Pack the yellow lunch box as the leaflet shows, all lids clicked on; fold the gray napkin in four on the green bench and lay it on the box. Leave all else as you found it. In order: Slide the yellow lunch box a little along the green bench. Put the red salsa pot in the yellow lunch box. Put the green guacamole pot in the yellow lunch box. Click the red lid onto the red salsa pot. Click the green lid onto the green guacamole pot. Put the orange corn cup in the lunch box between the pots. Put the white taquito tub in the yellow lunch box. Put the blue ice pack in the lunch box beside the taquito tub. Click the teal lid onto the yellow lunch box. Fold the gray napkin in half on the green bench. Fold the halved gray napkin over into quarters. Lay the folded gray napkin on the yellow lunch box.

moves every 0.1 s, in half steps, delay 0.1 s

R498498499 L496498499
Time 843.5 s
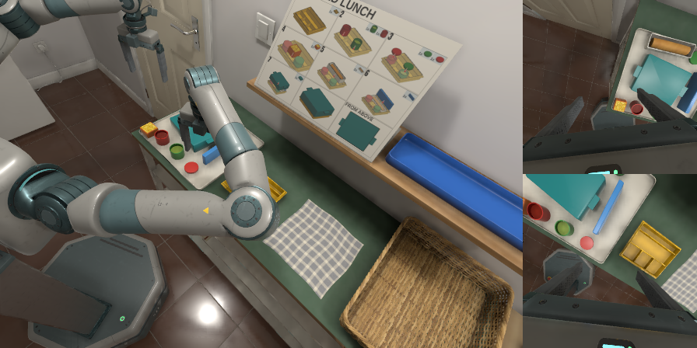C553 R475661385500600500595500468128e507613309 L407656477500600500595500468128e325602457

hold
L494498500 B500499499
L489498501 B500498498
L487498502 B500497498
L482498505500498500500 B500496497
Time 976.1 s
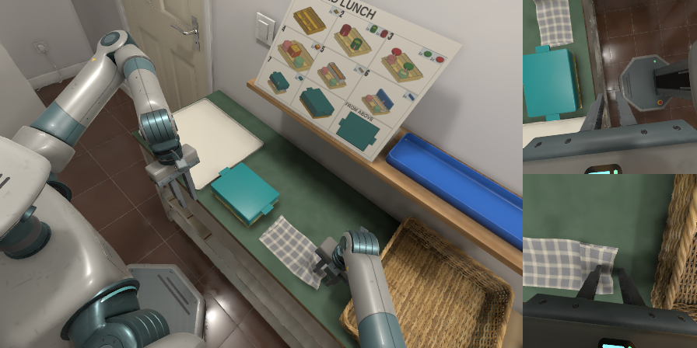C553 R572705307499600502566502425041e558625223 L464675350518597483432500427028e408610434

R484506512e504494516
R484506512500500500495e504494516
R487506511e503494511
R490506507501500502495
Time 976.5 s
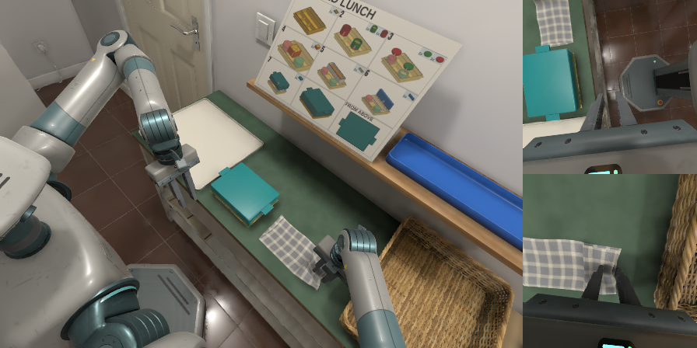C553 R570705308499600503566503425031e558624223 L464675350518597483432500427028e408610434

R490506506
R490506506499500502495
R490506507500498500500
R490506507500498500495
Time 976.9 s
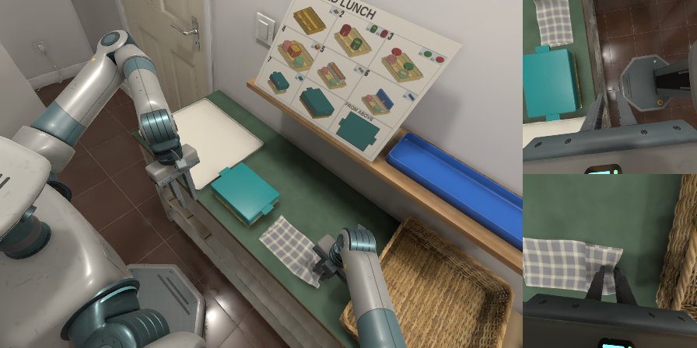C553 R569705309498600503566504425022e558624224 L464675350518597483432500427028e408610434

R490506507501498502500
R490504506501500502495
R490504506503500503500
R492502506501500502496
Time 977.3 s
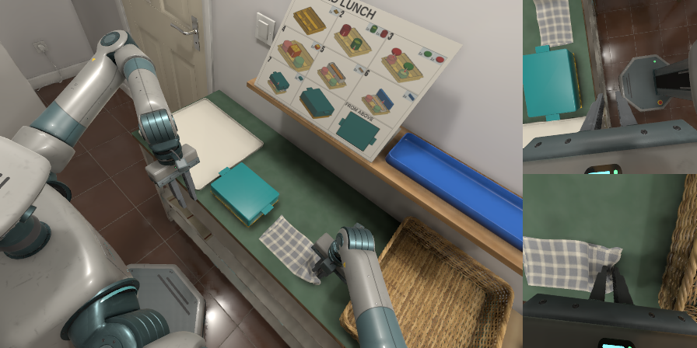C553 R568705310497600504567505426013e558624225 L464675350518597483432500427028e408610434

R490502506
R492502506502500501497
R490502507
R492502506502500501497
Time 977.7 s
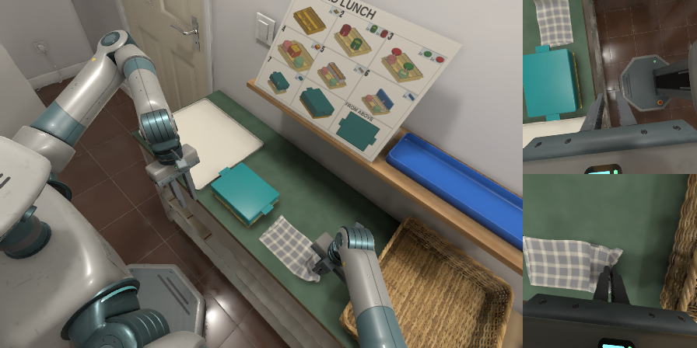C553 R568705311497600504567506426006e558624225 L464675350518597483432500427028e408610434

R492502506
hold
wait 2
R493494502
R493482502
